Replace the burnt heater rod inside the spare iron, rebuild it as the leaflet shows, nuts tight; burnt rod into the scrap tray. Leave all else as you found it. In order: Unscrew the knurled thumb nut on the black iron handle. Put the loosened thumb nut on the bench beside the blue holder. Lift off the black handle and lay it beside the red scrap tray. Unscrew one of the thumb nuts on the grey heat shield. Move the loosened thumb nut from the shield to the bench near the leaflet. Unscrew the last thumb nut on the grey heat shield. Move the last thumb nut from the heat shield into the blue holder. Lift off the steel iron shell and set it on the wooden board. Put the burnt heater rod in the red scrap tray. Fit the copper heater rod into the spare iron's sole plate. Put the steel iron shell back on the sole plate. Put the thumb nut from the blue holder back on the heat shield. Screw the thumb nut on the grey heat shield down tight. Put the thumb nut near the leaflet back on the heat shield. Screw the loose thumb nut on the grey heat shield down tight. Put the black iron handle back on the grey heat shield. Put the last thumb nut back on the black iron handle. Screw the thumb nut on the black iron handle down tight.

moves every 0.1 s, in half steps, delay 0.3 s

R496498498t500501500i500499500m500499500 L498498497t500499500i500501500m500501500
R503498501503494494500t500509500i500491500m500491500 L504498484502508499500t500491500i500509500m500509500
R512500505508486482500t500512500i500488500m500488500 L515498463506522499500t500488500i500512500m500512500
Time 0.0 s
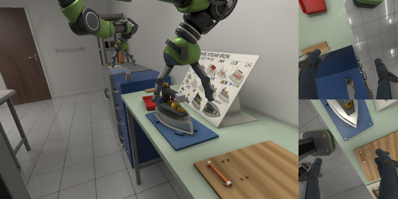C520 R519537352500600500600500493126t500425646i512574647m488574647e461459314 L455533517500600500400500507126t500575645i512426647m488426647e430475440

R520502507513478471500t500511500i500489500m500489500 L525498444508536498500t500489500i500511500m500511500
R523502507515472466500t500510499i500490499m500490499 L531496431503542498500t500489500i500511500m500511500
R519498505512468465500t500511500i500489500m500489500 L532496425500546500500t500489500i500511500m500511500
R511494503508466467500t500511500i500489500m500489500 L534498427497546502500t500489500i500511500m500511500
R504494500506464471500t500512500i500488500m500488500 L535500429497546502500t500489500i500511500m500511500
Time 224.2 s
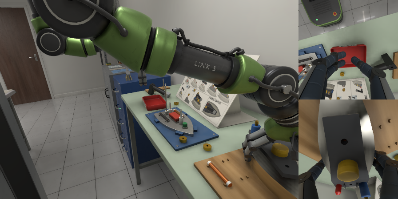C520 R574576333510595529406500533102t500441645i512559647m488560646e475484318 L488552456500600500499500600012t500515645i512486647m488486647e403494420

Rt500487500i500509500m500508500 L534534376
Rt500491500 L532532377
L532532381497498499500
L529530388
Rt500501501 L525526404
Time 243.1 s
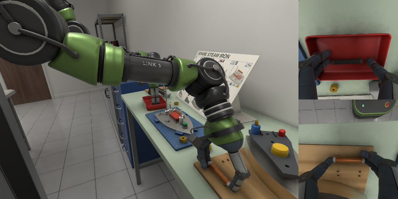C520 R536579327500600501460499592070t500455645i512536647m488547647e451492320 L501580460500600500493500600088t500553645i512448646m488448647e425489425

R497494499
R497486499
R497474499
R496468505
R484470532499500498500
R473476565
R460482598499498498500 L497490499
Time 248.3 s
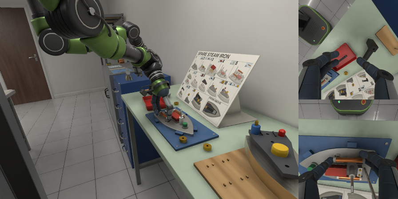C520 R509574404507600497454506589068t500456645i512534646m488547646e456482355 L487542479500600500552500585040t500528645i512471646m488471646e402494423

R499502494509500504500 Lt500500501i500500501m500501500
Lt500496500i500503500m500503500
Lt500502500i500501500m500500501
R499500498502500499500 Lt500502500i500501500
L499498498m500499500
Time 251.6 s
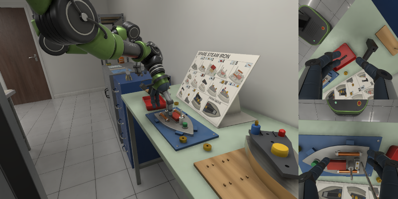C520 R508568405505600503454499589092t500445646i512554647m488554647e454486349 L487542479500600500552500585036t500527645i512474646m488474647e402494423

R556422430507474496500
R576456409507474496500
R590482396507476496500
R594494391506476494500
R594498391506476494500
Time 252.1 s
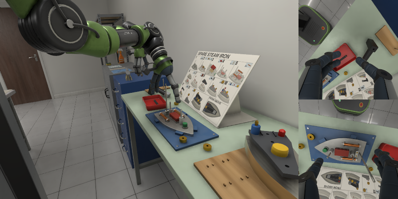C520 R513550400506600508442497582126t500428645i512571647m488571647e449490339 L487542479501600500552500585036t500527645i512474646m488474647e402494423

R593498390507476491500
R594498391507478491500
R593498390507478491500
R594498391505478492500
R594498391507478491500
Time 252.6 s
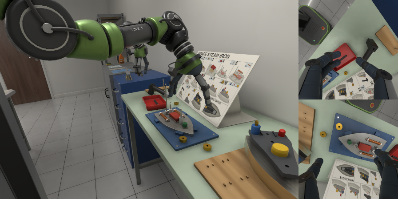C520 R532548379506599514429495570126t500428645i512571647m488571647e449492328 L487542479500600500552500585036t500527645i512474646m488474647e402494423

R596500390507478491500
R593500390507478491500
R594498391506478490500
R592502392506478490500
R584524402506476490500
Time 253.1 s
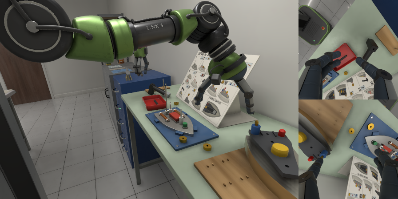C520 R552548357508598520418495557126t500428645i512571647m488571647e453492323 L487542479500600500552500585036t500527645i512474646m488474647e402494423

R570548417506476490500
R545566446506478490500
R522570471504484491500
R506562490503488494500
R499548498501492495500
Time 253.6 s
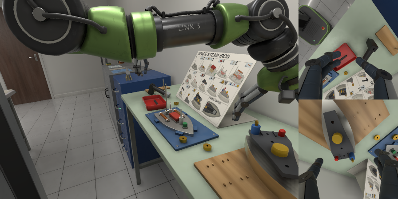C520 R571551336509596526409497542126t500428645i512571647m488571647e464489319 L487542479500600500552500585036t500527645i512474646m488474647e402494423

R496530500
hold
hold
hold
hold
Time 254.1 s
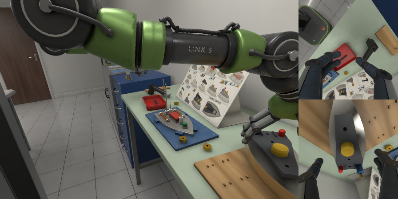C520 R574563332511595529406500534126t500428645i512571647m488571647e468488317 L487542479500600500552500585036t500527645i512474646m488474647e402494423

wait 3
R498498501
hold
hold
R498522501
R498546501499500503500
R498558501
R500554500
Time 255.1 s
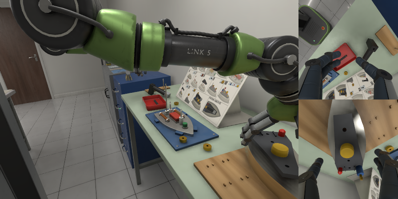C520 R574564333511595529406501534126t500428645i512571647m488571647e468487317 L487542479500600500552500585036t500527645i512474646m488474647e402494423

R497540499
R497526499
hold
R497504499
hold
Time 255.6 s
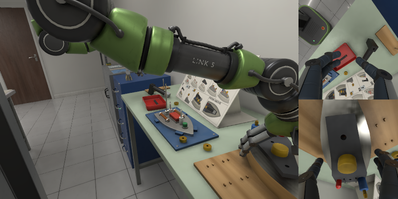C520 R574574333510595529406499534126t500428645i512571647m488571647e473485317 L487542479500600500552500585036t500527645i512474646m488474647e402494423

hold
hold
Rt500508500i500492500m500492500
Rt500512500i500488500m500488500
Rt500511500i500489500m500489500
Rt500511500i500490500m500489500
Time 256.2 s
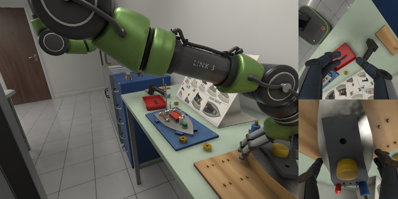C520 R574576333510595529406500534126t500428646i512571647m488571647e474485318 L487542479500600500552500585036t500527645i512474646m488474647e402494423

Rt500501500i500499500m500501500
Rt500511502i500494501m500493501
Rt500522502i500485502m500484502
Rt500531500i500478501m500476501
Ri500478501
Rt500530499i500476501m500474501
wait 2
R497490499
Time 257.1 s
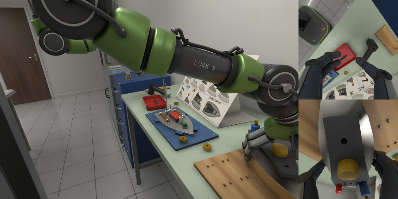C520 R574576333510595529406499534101t500442646i512559647m488560647e474485318 L487542479500600500552500585036t500527645i512474646m488474647e402494423

R497480499
R498462501
R498444501
R497414499
R499388498
R497370499
R498362501
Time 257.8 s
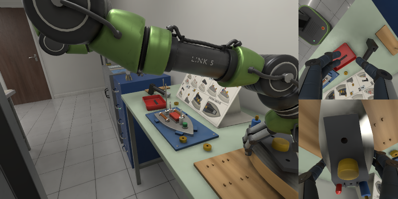C520 R574570333510595529406500534100t500442646i512559647m488560647e471486317 L487542479500600500552500585036t500527645i512474646m488474647e402494423

R494360506500498500500
R487366517500494500500
R465400544500486500500
R441436574498478501500
R425466598498474501500
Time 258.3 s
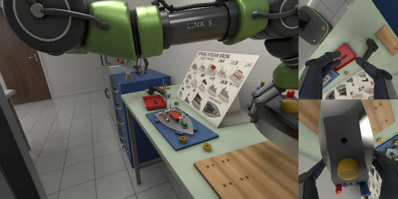C520 R574544333511595529406500533100t500442646i512559647m488560647e465489317 L487542479500600500552500585036t500527645i512474646m488474647e402494423

R418480609498472501500
R416486610498470501500
R416490610499470503500
R415490608501470502500
R418490609501470502500
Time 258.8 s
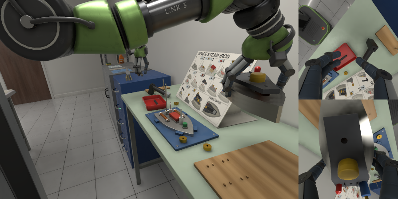C520 R561534350506596528402501518100t500442646i512559647m488560647e457491319 L487542479500600500552500585036t500527645i512474646m488474647e402494423

R415490608501468502500
R416490610501468502500
R415490608503470501500
R416488610503470501500
R416488610503470501500
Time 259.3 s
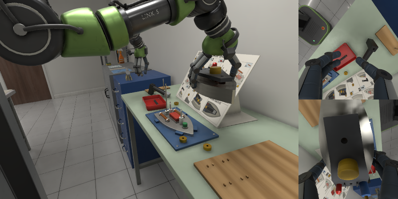C520 R544532372499596528400500496100t500442646i512559647m488560647e449493322 L487542479500600500552500585036t500527645i512474646m488474647e402494423

R417492607503470501500
R423506599503472501500
R434524585503476501500
R455544557503484501500
R475558529
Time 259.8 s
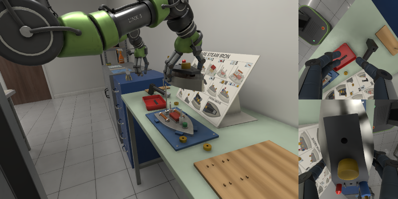C520 R527531395493596528403500475100t500442646i512559647m488560647e445493324 L487542479500600500552500585036t500527645i512474646m488474647e402494423

R491558508
R497548499
R498530497
hold
hold
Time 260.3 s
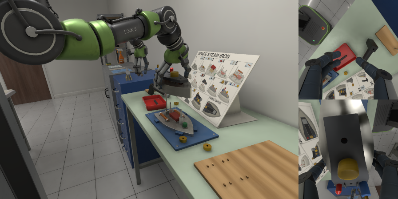C520 R520541405490595528406500466100t500442646i512559647m488560647e444493326 L487542479500600500552500585036t500527645i512474646m488474647e402494423

hold
hold
hold
hold
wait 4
R500500496
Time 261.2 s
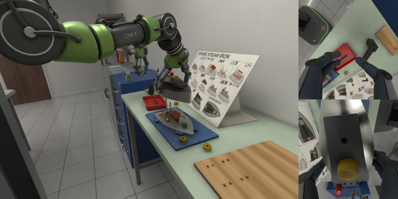C520 R520544405490595529406500466100t500442646i512559647m488560647e444493325 L487542479500600500552500585036t500527645i512474646m488474647e402494423

R500504496498500501500
R500506496
R498504497
R499504498
R499506498
R499506498
R498506497
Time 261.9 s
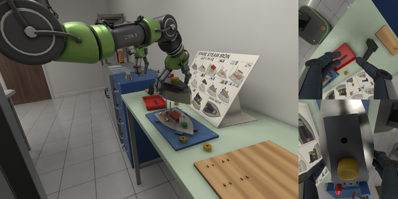C520 R520546404489595528406499466100t500442646i512559647m488560647e444493325 L487542479500600500552500585036t500527645i512474646m488474647e402494423

hold
hold
hold
hold
R497500499
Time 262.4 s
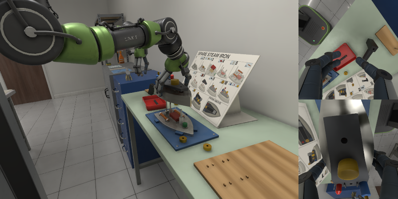C520 R520548404489595528406499466100t500442646i512559647m488560647e444493325 L487542479500600500552500585036t500527645i512474646m488474647e402494423

R497504499
R497508499
R499508498
R499508498
R499506498
R499504498
hold
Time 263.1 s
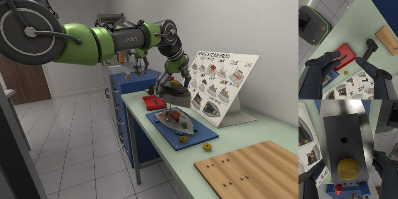C520 R520549404489595528406499466100t500442646i512559647m488560647e444493325 L487542479500600500552500585036t500527645i512474646m488474647e402494423

hold
hold
R499502498
R499508498
R499512498
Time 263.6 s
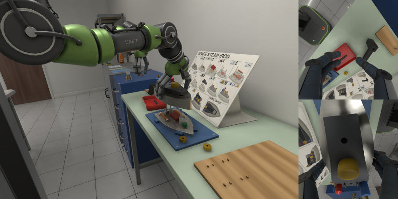C520 R520551404489595528406499466100t500442646i512559647m488560647e444493325 L487542479500600500552500585036t500527645i512474646m488474647e402494423

R499512498
R496508498
R496502498
hold
hold
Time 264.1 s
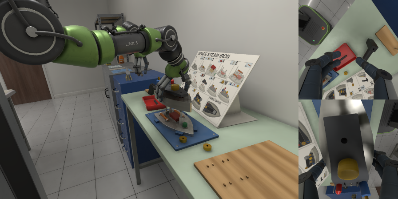C520 R520553404489595528406499466100t500442646i512559647m488560647e444493326 L487542479500600500552500585036t500527645i512474646m488474647e402494423

R499512498
R499528498
R499544498
R499548498
R499540498
R499528498
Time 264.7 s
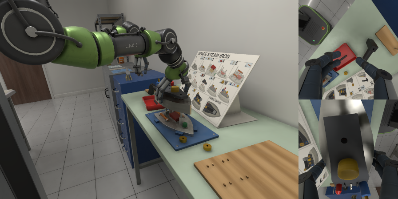C520 R520556404489595528406499466100t500442646i512559647m488560647e445493326 L487542479500600500552500585036t500527645i512474646m488474647e402494423

R499516498
R498510497
R499508498
R499506498
hold
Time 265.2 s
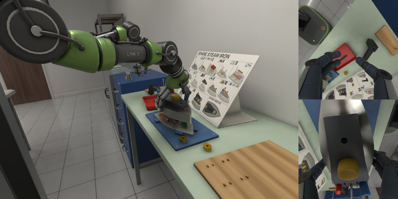C520 R520564404489595528406499466100t500442646i512559647m488560647e446493327 L487542479500600500552500585036t500527645i512474646m488474647e402494423

hold
hold
hold
R496502498
R496506498
